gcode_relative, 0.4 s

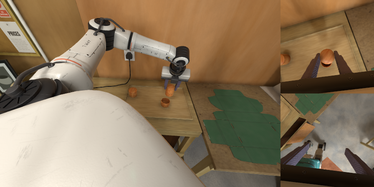R 389 -206 1276, 0 0 -100, 0 -100 0, 128. L 547 394 917, 27 25 -93, 70 -72 1, 48. Base. Head 57 44. Camera 115 68 1358, 40 60 -69, 84 -55 0

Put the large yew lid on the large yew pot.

T2 G91 G1 X-23.1 Y-8.4 Z-12.6 A0.6 B-0.1 C4.3 S37.7
